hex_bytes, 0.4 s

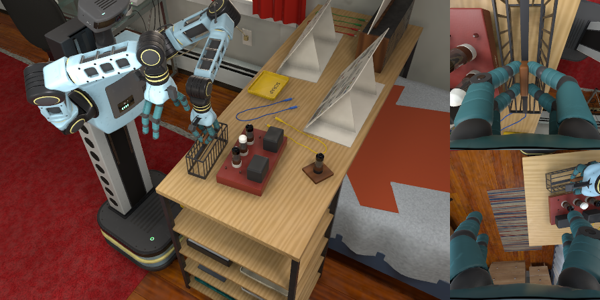R -211 772 854, 0 100 0, 58 0 81, 112, tips 19 -66 131, 19 66 131, -19 66 131, -19 -66 131. L -133 1043 1046, 0 100 0, -90 0 43, 4, tips 19 9 130, 19 -11 131, -19 -11 131, -19 10 130. Base. Camera 1969, -5 73 68, 100 6 0

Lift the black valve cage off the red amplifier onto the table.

80080080080080080000080080080080080080080080080080080080080380382A800800800FFF80097490E8005F6A29800604A278009DC9FF800800800
